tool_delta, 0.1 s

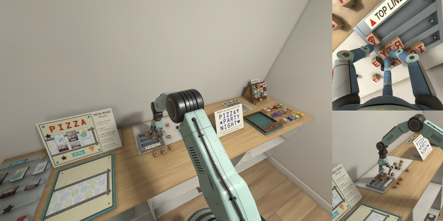R -69 667 569, -6 100 1, -72 -5 69, 30, tips 0 -43 146, 12 7 146, -11 6 147. Base. Camera 736, 0 62 79, 100 0 0

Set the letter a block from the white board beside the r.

R480477499503499457501t500500500i501500500m500500500 B500500500
